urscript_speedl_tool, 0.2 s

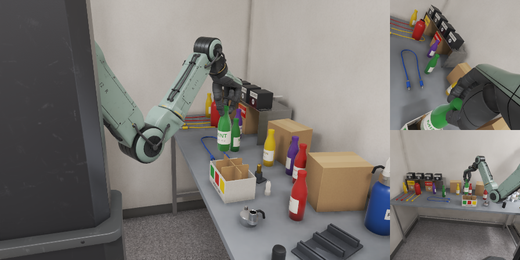R 109 281 1014, 3 100 5, 63 -6 77, 15, tips 19 39 148, 31 72 150, 7 74 149, -14 51 68. Base. Camera 590, 0 33 94, 100 0 0

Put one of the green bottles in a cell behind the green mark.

speedl(in_tool([0.048, -0.009, 0.094, 0.00, 0.01, -0.08]), a=5)
rq_move(255)
set_thumb([0.000, 0.000, 0.000])
set_index([0.000, 0.000, 0.000])
set_middle([0.000, 0.000, 0.000])
set_ring([0.000, 0.000, 0.000])
set_base([0.000, 0.000, 0.00])
